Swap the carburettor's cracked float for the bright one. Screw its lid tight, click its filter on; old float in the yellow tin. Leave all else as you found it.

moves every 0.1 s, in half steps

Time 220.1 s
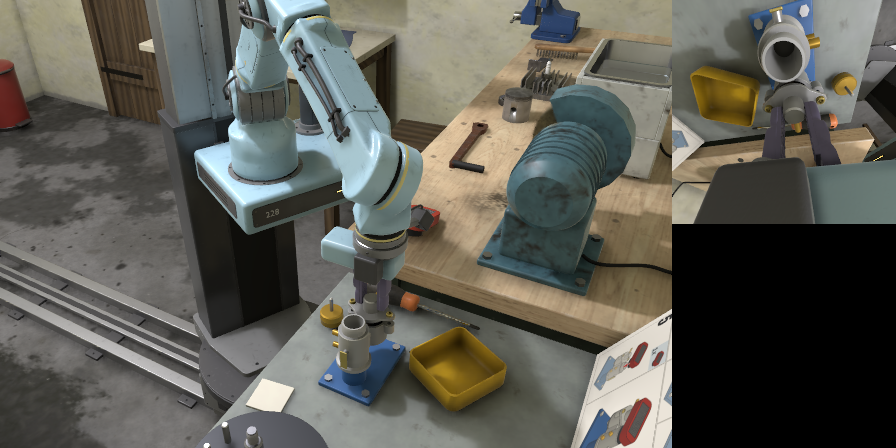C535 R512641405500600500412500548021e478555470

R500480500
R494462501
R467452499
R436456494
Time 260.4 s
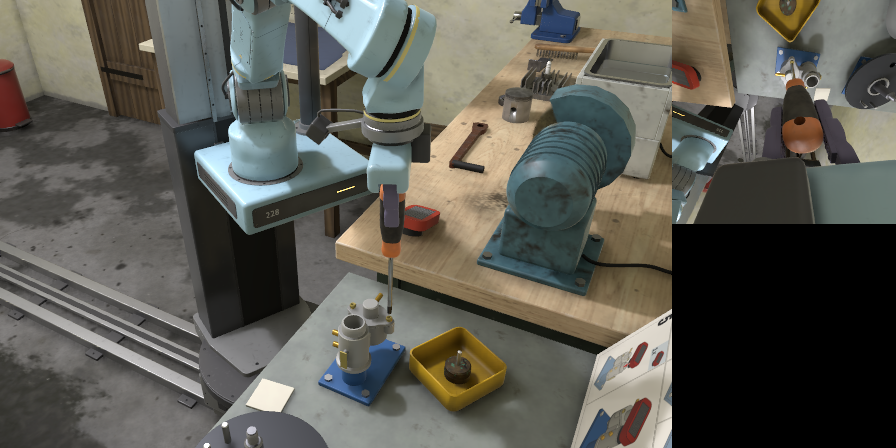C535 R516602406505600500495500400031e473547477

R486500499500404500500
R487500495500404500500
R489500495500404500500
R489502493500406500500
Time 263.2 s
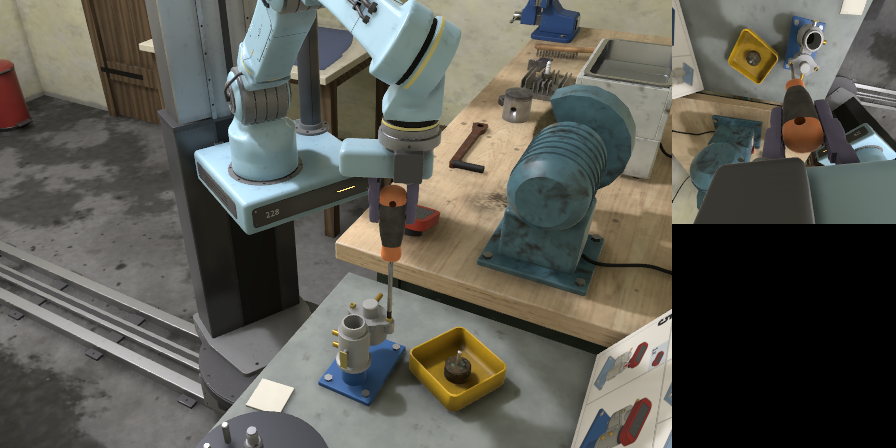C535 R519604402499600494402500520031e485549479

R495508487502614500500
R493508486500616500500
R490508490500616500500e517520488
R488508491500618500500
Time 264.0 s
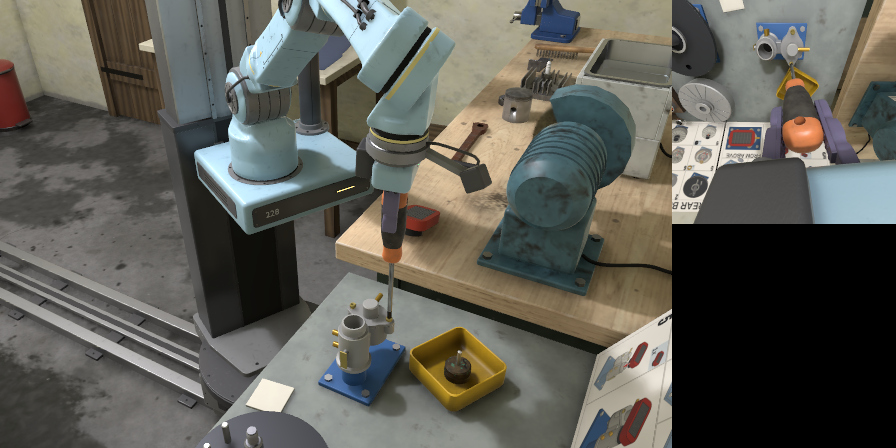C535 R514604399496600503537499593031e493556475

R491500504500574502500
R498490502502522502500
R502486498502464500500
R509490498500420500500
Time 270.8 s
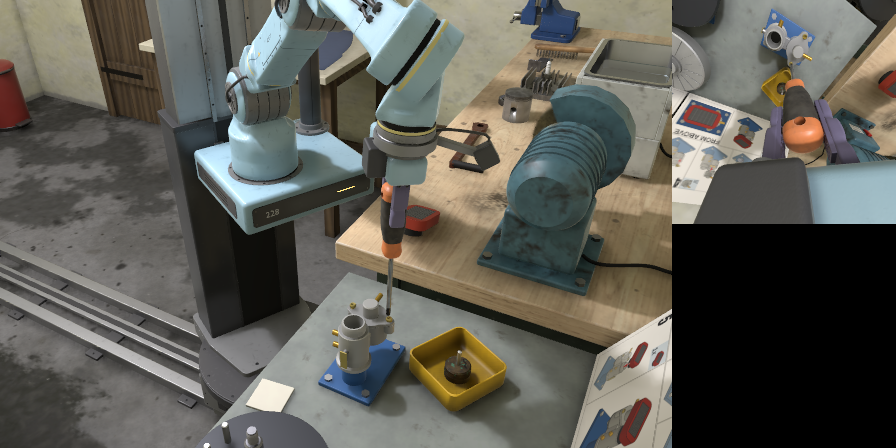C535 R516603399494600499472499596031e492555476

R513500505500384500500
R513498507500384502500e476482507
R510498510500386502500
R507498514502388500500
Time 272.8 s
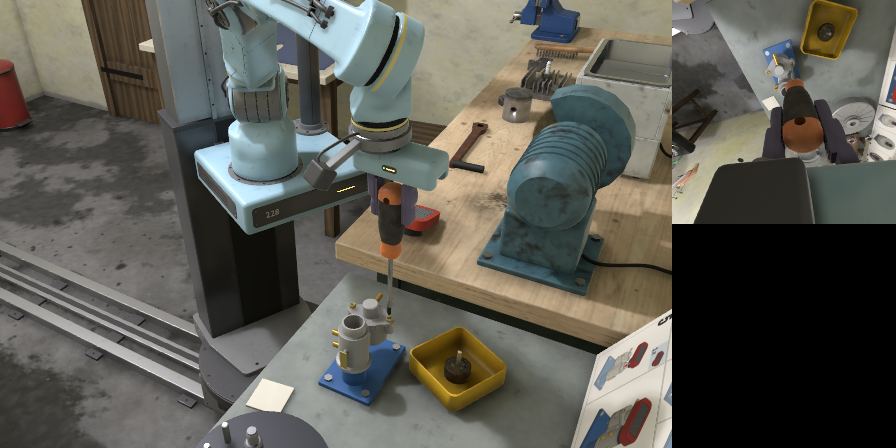C535 R512603405504600505582499443031e466552471

R497500495
R500500500500494500500
hold
R500500500
hold
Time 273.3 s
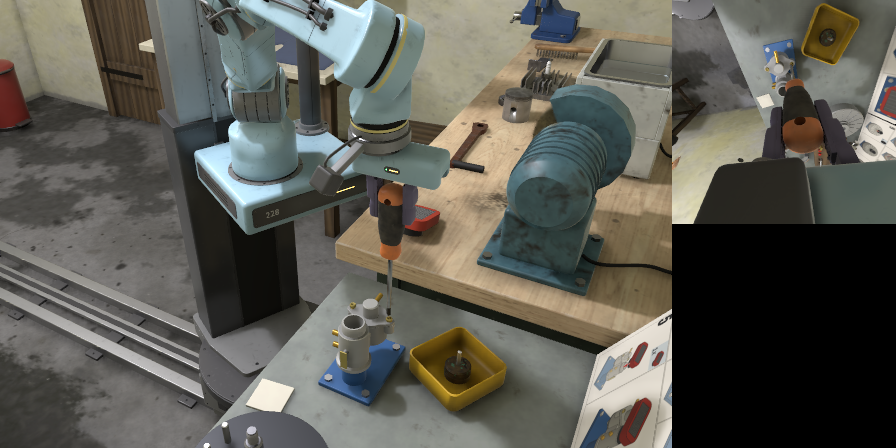C535 R512603404504600505588499453031e465553469

R500506500
R500516500498502500500
R502516502498528500500e506488510
R505514503500566500500e521476523
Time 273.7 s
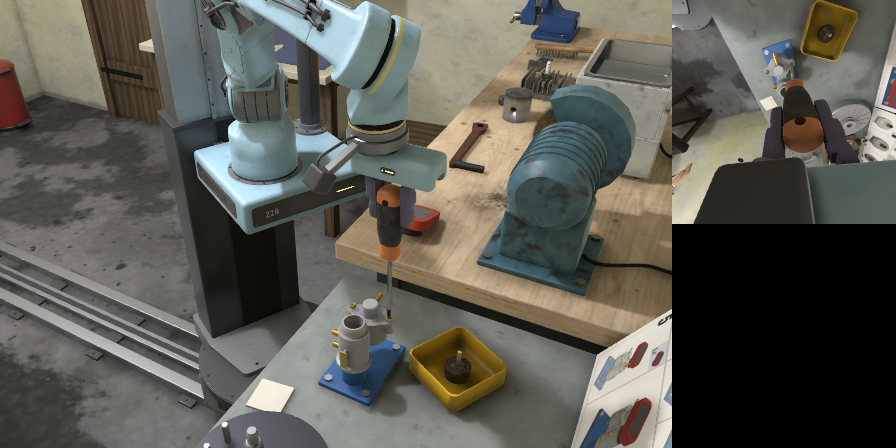C535 R512604405506600504580498440031e465552471

R509514504502586500500e523478524
R511514505500592502500
R511514505500592502500
R512514501502596502500
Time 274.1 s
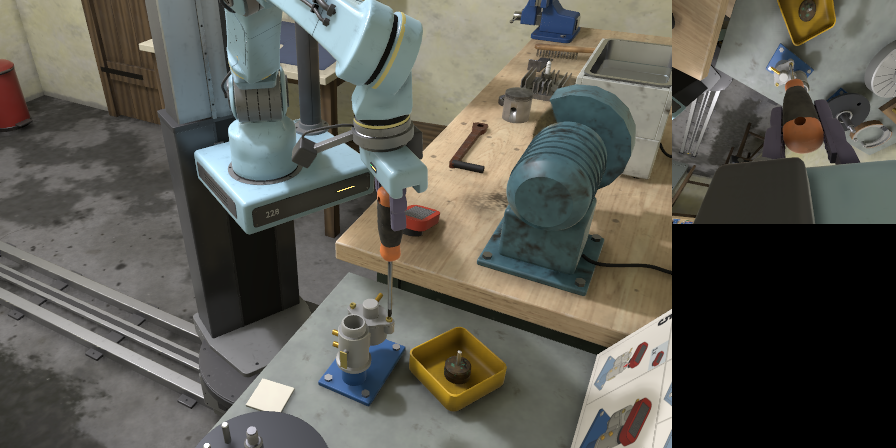C535 R514604406507600500523498403031e469547476

R513514499502598500500
R513514499502598502500
R513514497502598502500
R512514492502602502500
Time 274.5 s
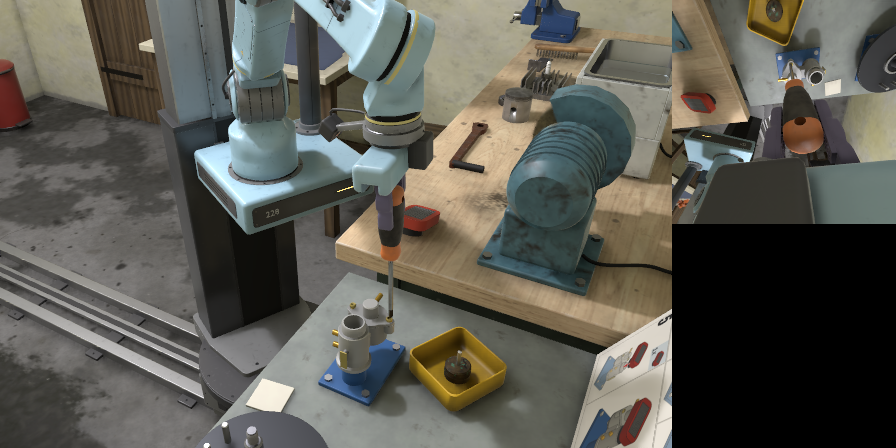C535 R517604406506600495451498413031e474545479

R510514490502602500500
R509514490502602500500
R507514487502604502500
R505514487502606502500
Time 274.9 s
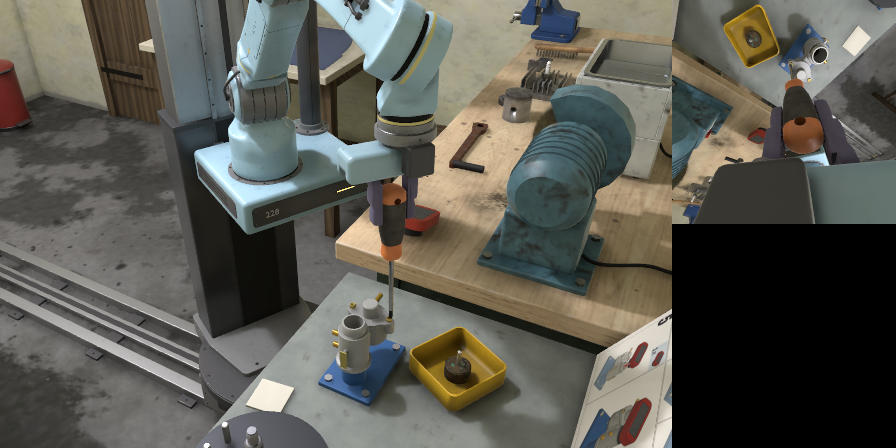C535 R519604404501600493404499473031e482546480

R501514486502606500500
R499514485502608500500
R497514485502612500500
R493514486502616500500e522528483
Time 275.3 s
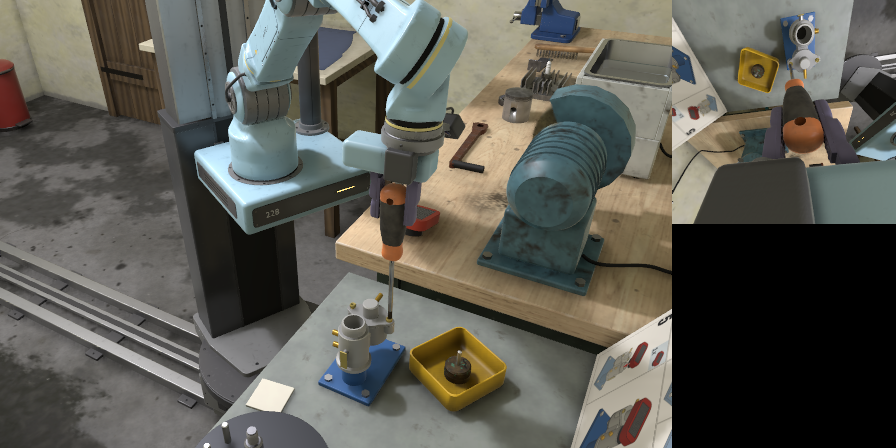C535 R519604401495600494415499553031e489550479

R491514488502616500500
R488514489502616500500
R485514493502618500500
R484508496500614500500
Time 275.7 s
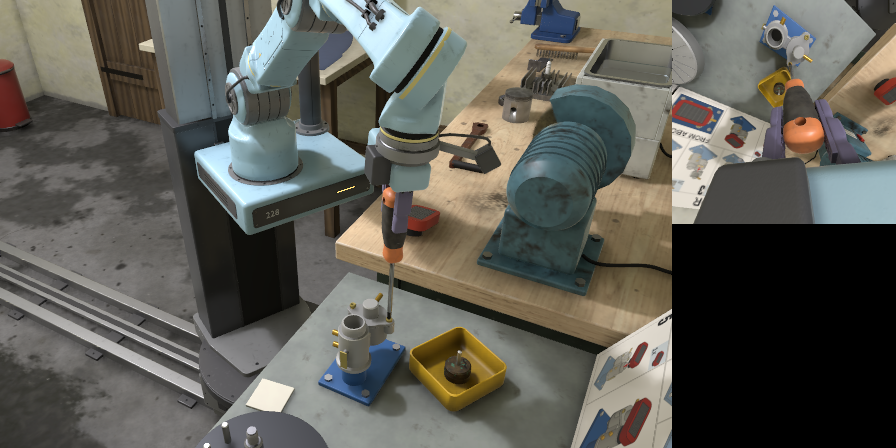C535 R516605399494600501487499599031e492556476

R484508498500618500500
R485508503500616502500
R487504503500592502500
R493492503502542502500
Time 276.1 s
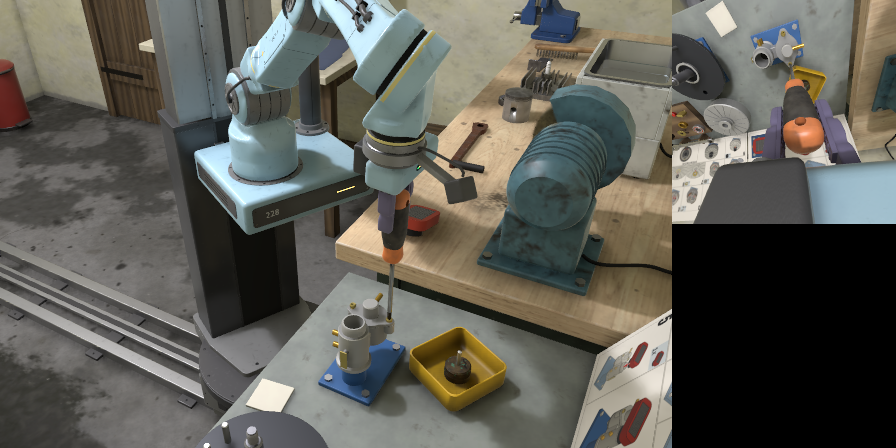C535 R513605399496600505556498583031e494557476

R498486500502488502500
R504490499500436502500
R511496496500402500500
R515500497500390500500
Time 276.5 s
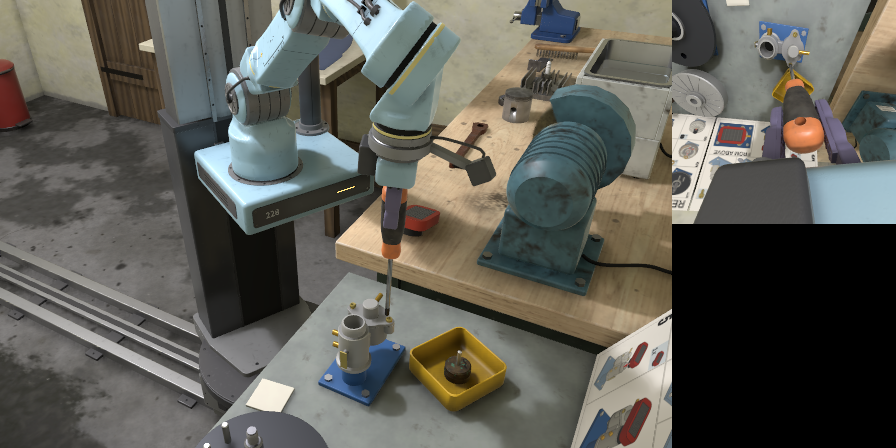C535 R515603399494600502507499600031e494557475

R515498499500388500500
R516498504500384500500
R513500507500386500500
R512500511500386500500
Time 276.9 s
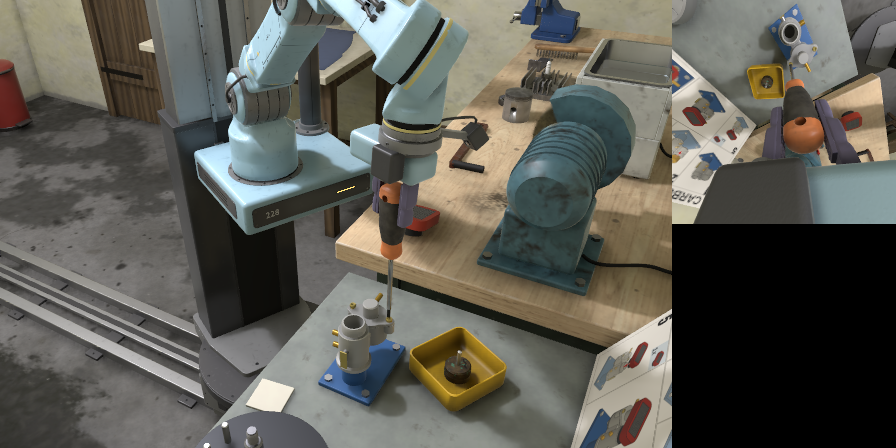C535 R518603399495600497435499576031e491553477

R509498512500388502500
R506500512500388502500
R503500513502390500500
R499498514502394500500e463482502
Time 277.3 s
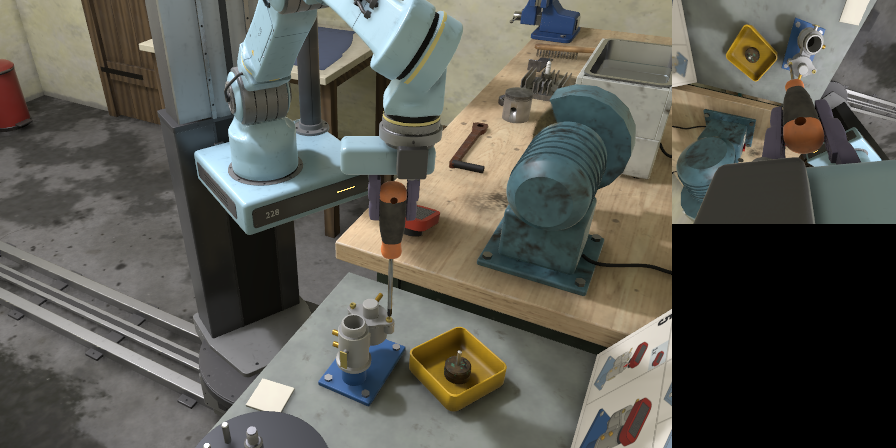C535 R519603403499600494400499491031e486549479

R497498514500396500500
R495500513500394500500
R493500513500394500500
R490500508500398500500
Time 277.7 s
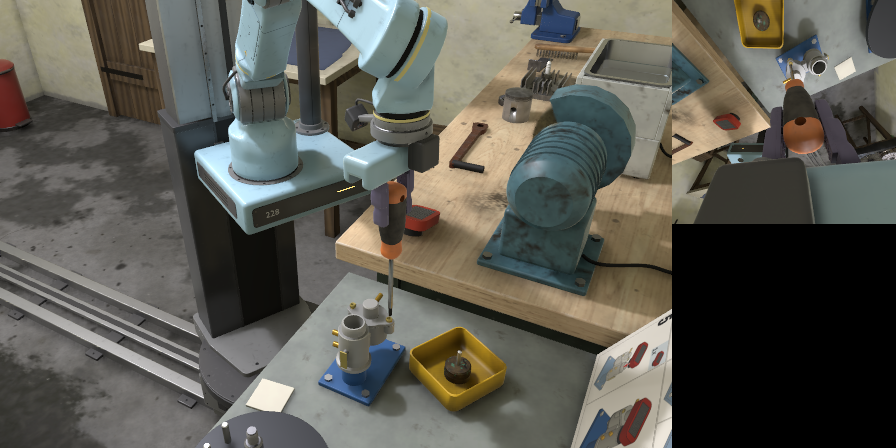C535 R518603405504600495438498422031e478546479

R488500508500400500500
R488500506500402500500
R487498503500404500500
R488500499500406500500
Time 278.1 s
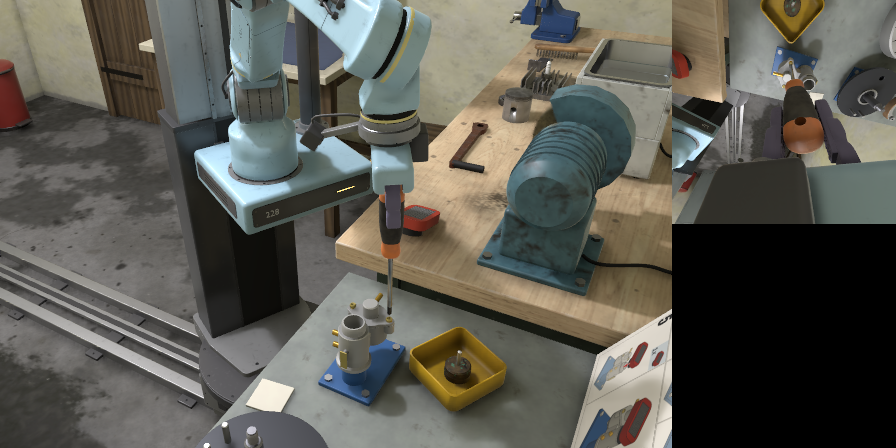C535 R515603406506600499507498400031e472546478

R488500497500406500500
R489500495500406500500
R489500495500408498500
R489502493502408500500e481524475
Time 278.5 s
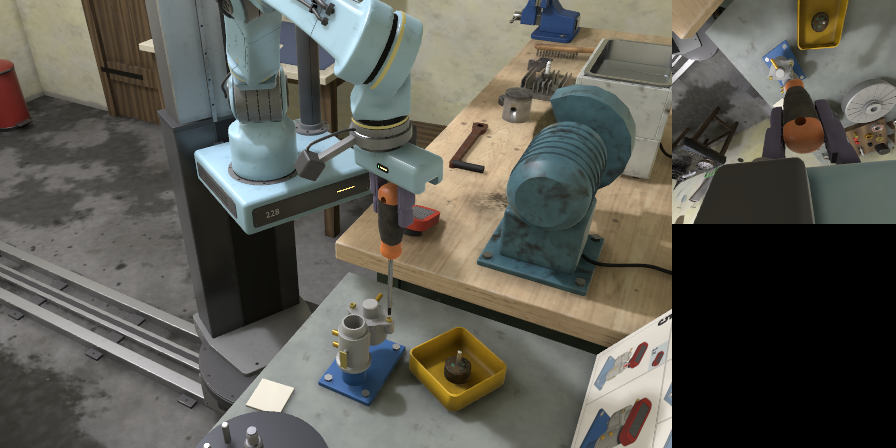C535 R513603405506600504572499430031e469549474

R492502492500422500500e476528470
R495502495500456500500e482518481
hold
hold
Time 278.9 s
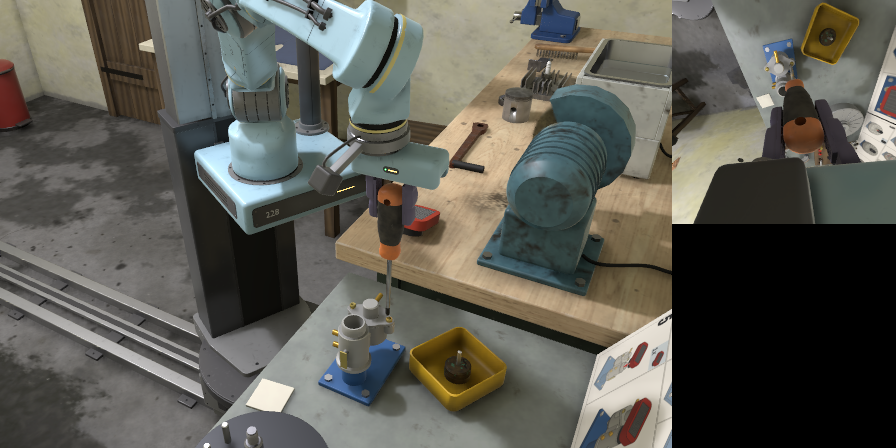C535 R512603405504600505588499453031e465553470

hold
R500510500
R502518500498506498500
R503514503498538498500e505486513
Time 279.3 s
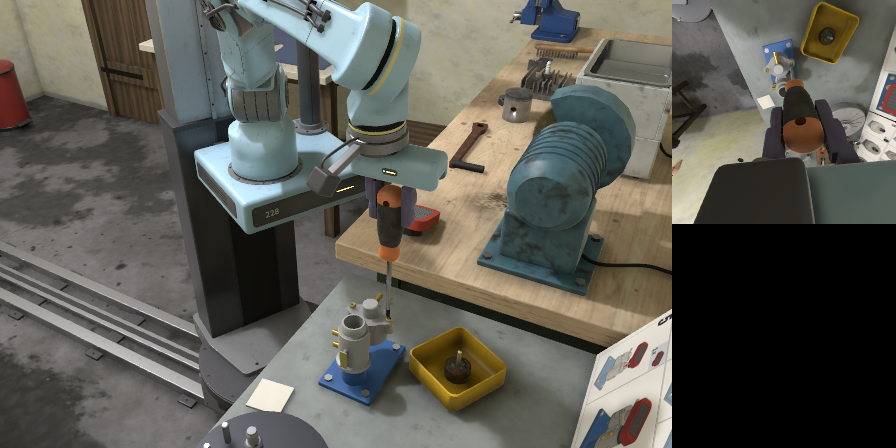C535 R512604405505600504587498451031e465552470

R507514504500574500500e516480520
R511514505500590502500
R512514503500594500500
R512514501500594500500
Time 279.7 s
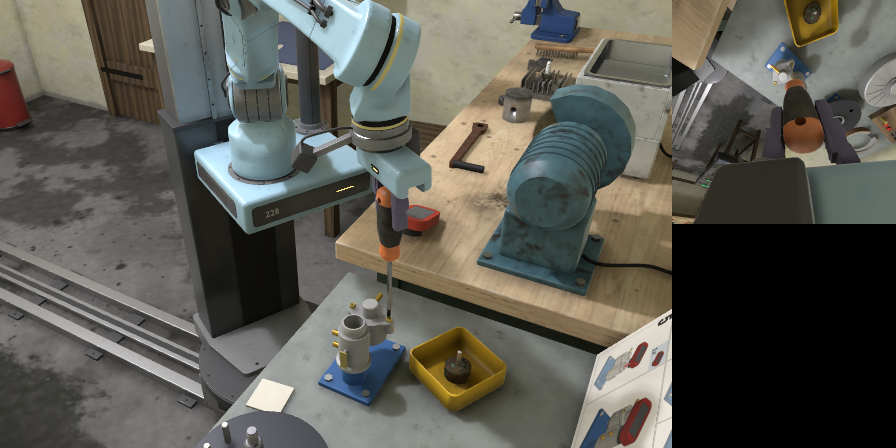C535 R514604406508600501534498406031e467548475

R513514499500594502500
R513514499500596502500
R512514494500598502500
R512514492502602502500
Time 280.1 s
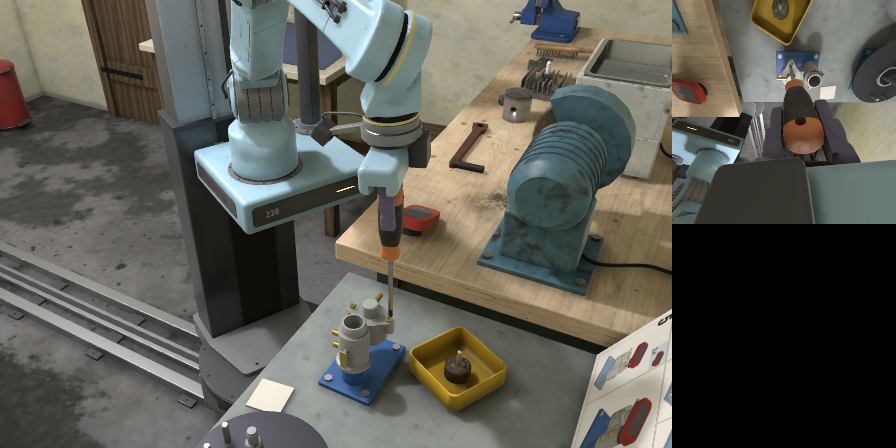C535 R517604406506600496463499407031e472545478

R512514491502602502500
R509514490502604502500
R507514487502606502500
R505514485502610502500
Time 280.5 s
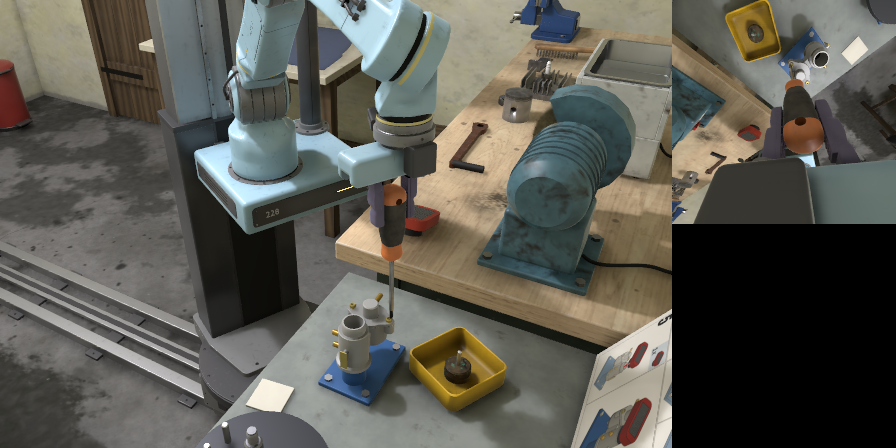C535 R519604405503600493413499452031e480546480

R504514484502612502500
R500514484502616502500e532526487
R495514485503616503500
R491514486504616501500
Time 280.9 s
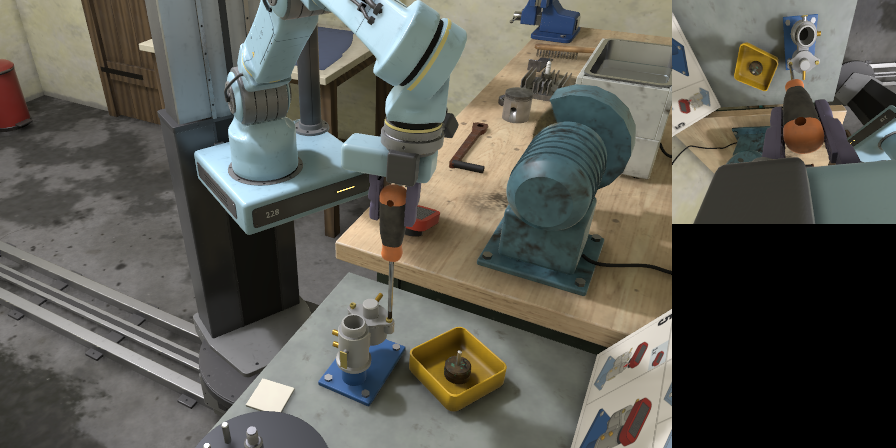C535 R519605401496600495410498544032e486551478

R491512488502616500500
R490508490500618500500
R487508493502616500500
R487508495502616500500
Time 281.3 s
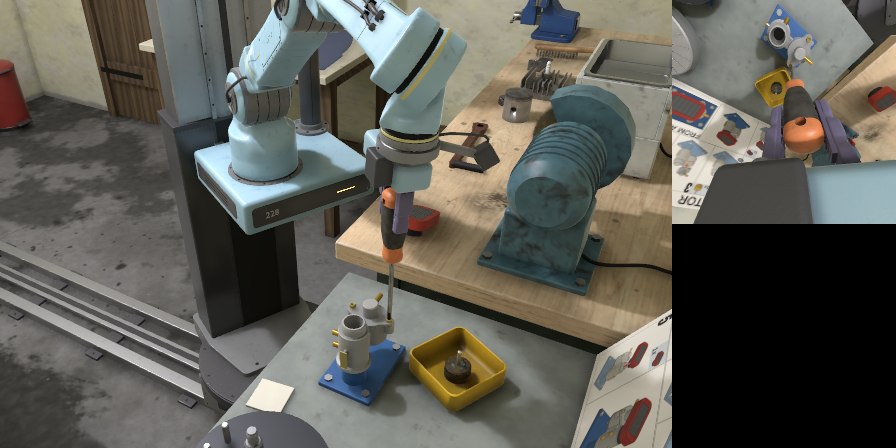C535 R516605399494600500478498598031e491555475

R484508498500618500500
R485508503500614500500
R487508505502608500500
R493498503502564500500
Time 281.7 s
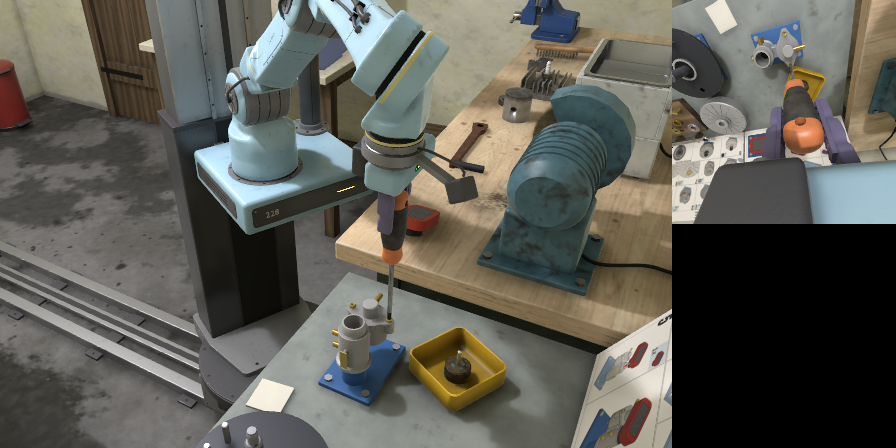C535 R513605399497600505555498584031e493557475

R498488502502512502500
R504486501500458502500
R509494496500416500500
R513498495500394500500
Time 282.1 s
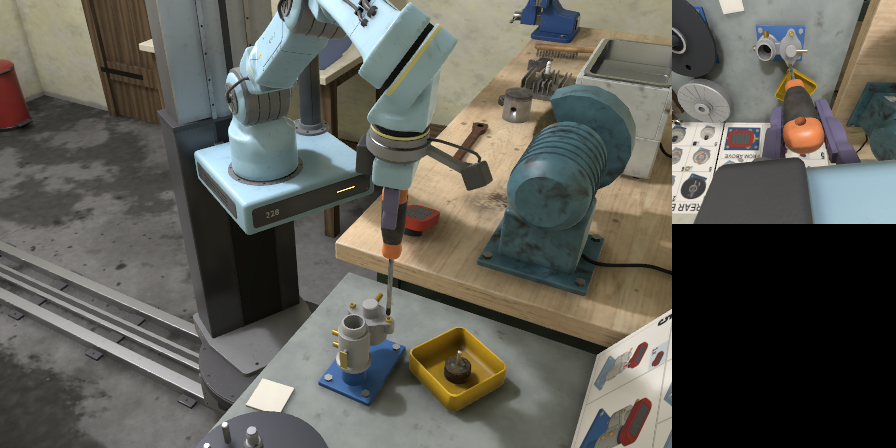C535 R515603399494600503517498598031e493557475

R515500497500388500500
R514498503500384500500
R513500505500386500500
R512500509502386500500
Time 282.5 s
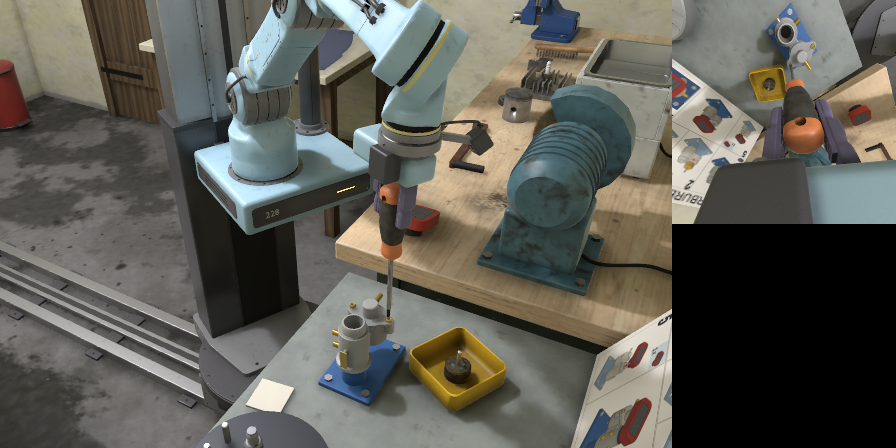C535 R518603399494600498435498576031e491554476

R512498511500386502500e475478509
R509498512500386500500
R505498515500386500500
R501500515500388500500
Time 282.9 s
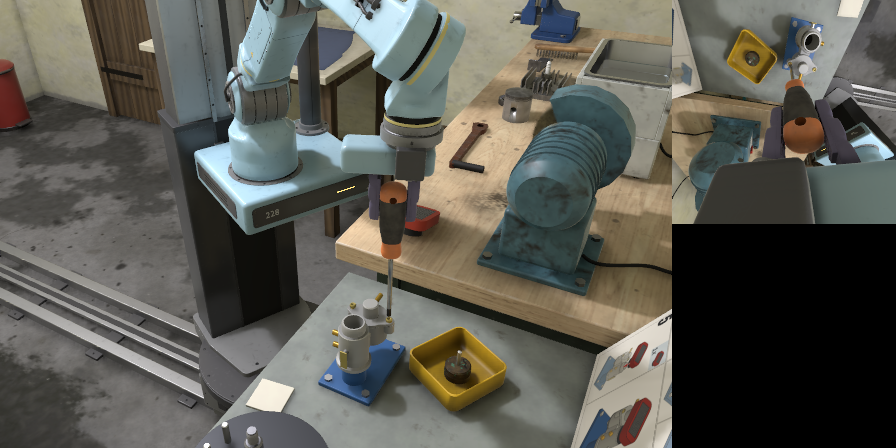C535 R519603402498600494400498499031e485550478

R499500514500390500500
R495500513500390500500
R493500513500396500500
R490498510500396500500
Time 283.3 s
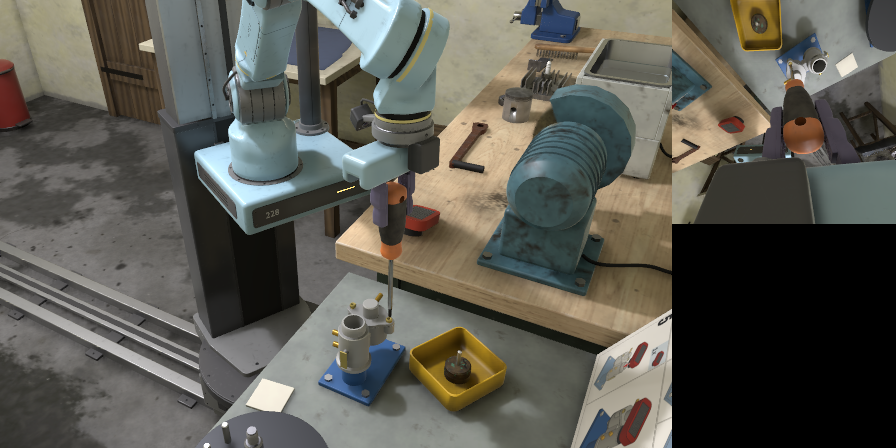C535 R518603405503600494433498425031e478546479

R488500508500398500500
R488500506500402500500
R488500506500402500500
R487500503500406500500
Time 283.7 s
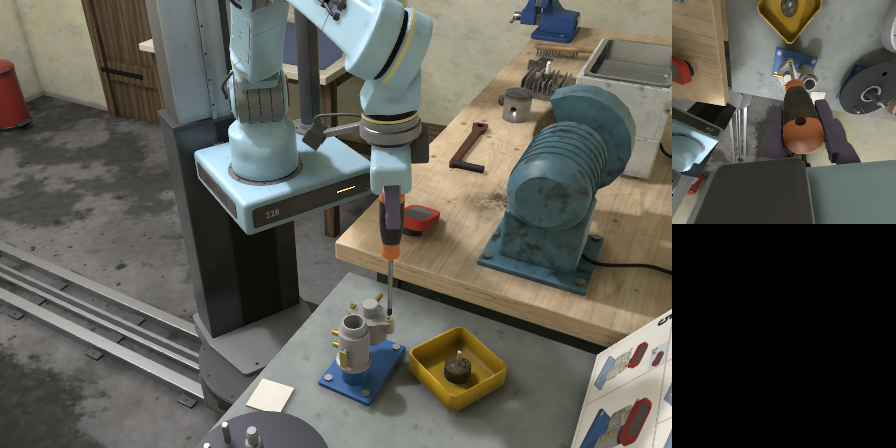C535 R516603406506600498502498400031e472546478

R486500499500406500500
R487500495500406500500
R489500493500406500500
R492502492500408500500e481520477
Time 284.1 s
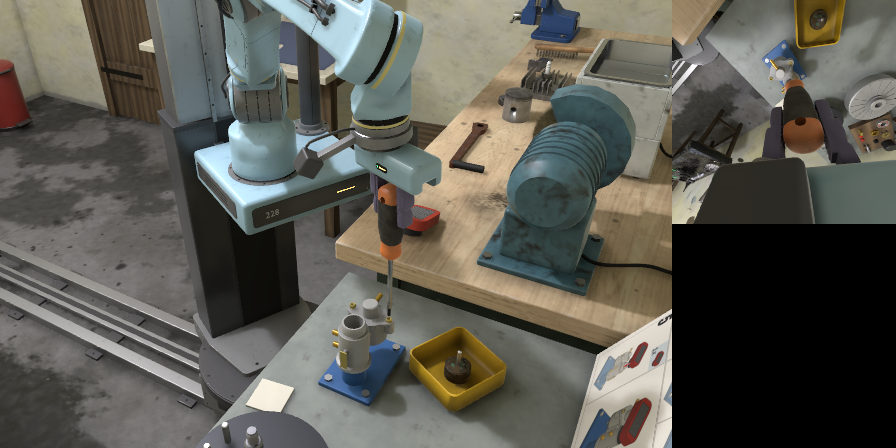C535 R513603405506600503568498427031e468549474

R492502492500414500500e472528469
R493502494500446500500e478522479
R497500497500480498500
hold
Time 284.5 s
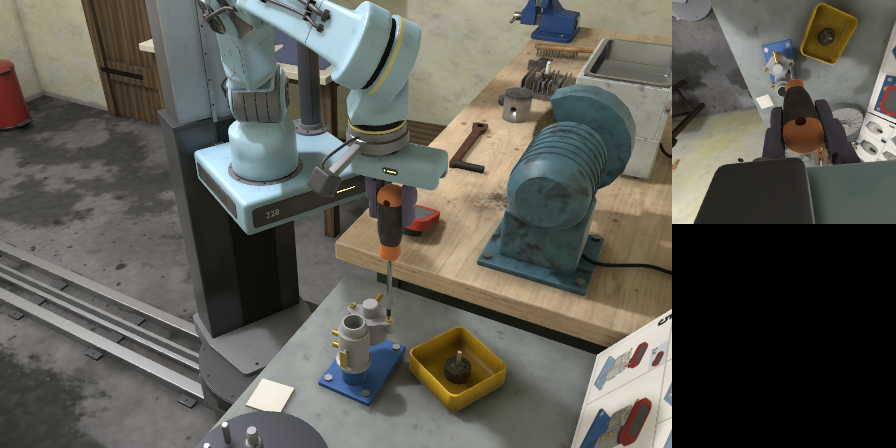C535 R512604404505600505588498453031e464553470

R502500500500500500500
hold
R502508500
R500516500500504500500
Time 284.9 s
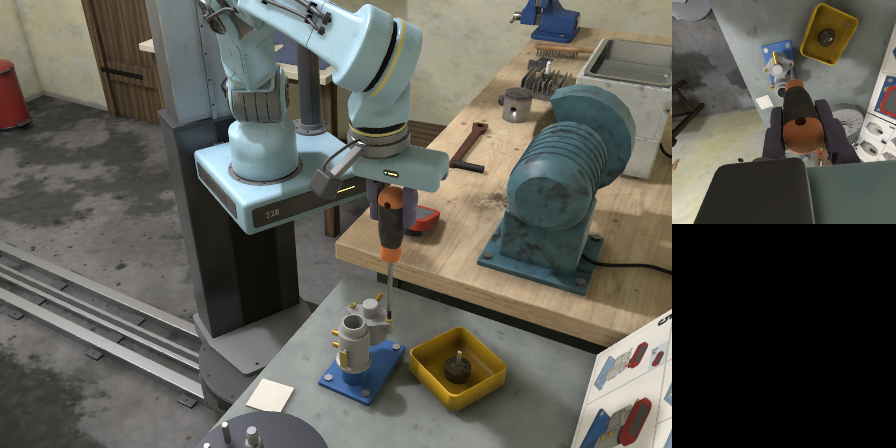C535 R512605404505600504588498452031e464553470

R503514503500536500500e511484515
R506508508500574500500e534468532
R510508509502590500500e537470535
R511508507502596500500
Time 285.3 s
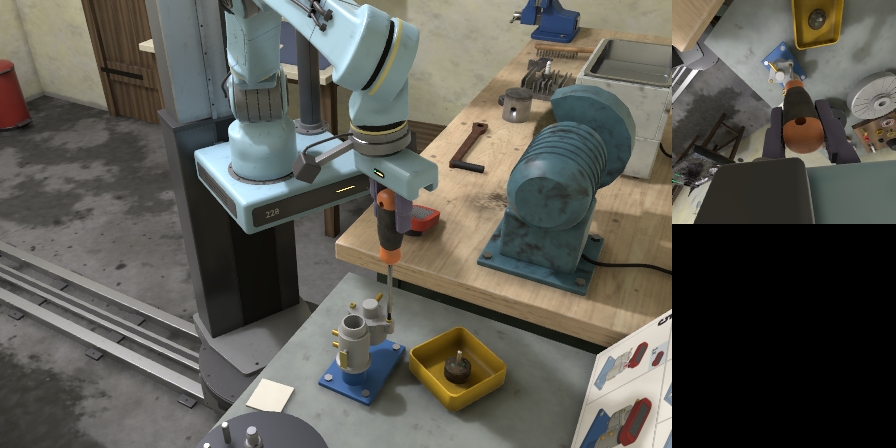C535 R513605406508600501550497414031e469548475

R510508502502594500500
R512508501502594502500
R512508501502596502500
R513508499500598502500
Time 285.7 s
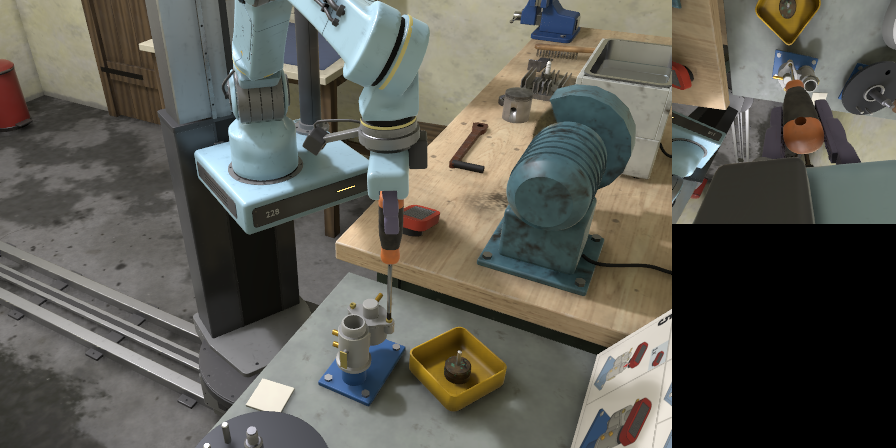C535 R516605406507600496481497402031e474545479

R511508496502600502500
R512508492502600502500
R510508492502604500500
R507508489502604500500
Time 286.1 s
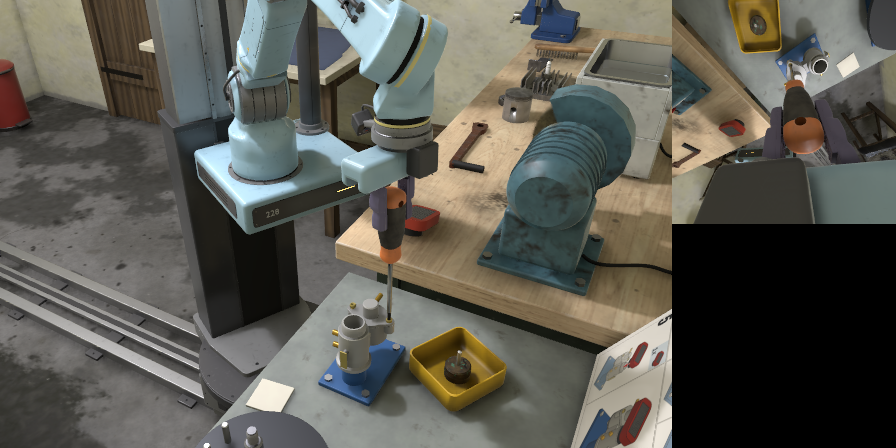C535 R518605405503600493424497435031e481545481

R505508487502608500500
R503508486502606500500
R501508486502606500500
R499508485502608500500
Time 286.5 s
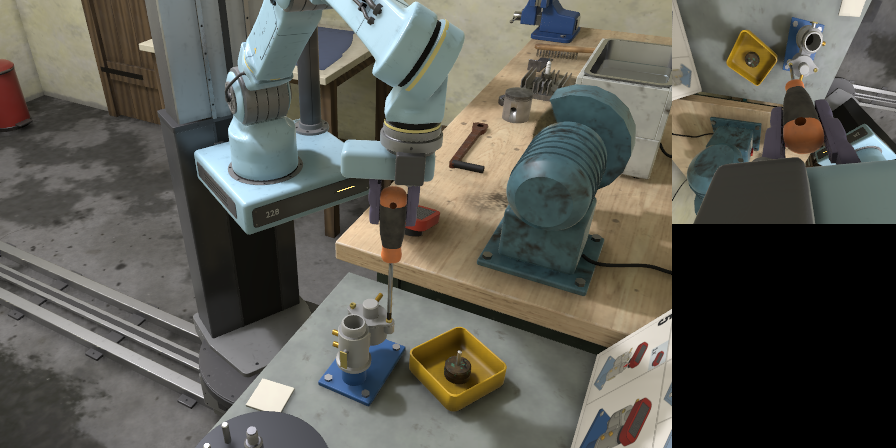C535 R519605402497600494402498520031e488549480

R495508487502608500500
R492508488500608500500
R490508490500610500500
R488508491502612500500
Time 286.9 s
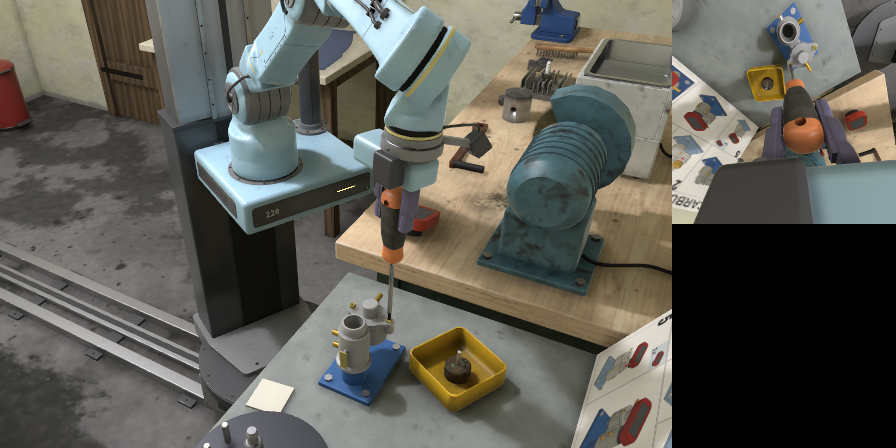C535 R518605399494600498447498585031e494554478

R487508495502604500500
R490508498502568500500
hold
R500508500502508502500
